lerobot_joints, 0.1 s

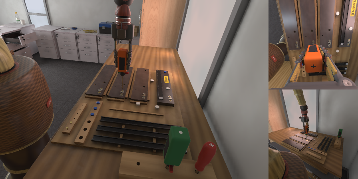R joints -4 11 28 97 -1 43 111, 568 32 201, 0 -1 -100, 96 -28 1, 41. Torso joints 278. Base. Camera 494 -615 487, 18 81 -55, 98 -17 6
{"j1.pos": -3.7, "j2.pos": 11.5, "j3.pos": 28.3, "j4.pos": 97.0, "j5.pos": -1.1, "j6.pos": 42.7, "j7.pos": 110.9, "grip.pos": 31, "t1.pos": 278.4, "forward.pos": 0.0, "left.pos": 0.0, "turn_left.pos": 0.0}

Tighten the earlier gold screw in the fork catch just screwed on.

{"j1.pos": -4.2, "j2.pos": 12.2, "j3.pos": 28.6, "j4.pos": 96.7, "j5.pos": -0.7, "j6.pos": 41.9, "j7.pos": 111.1, "grip.pos": 15, "t1.pos": 278.5, "forward.pos": 0.0, "left.pos": 0.0, "turn_left.pos": 0.0}
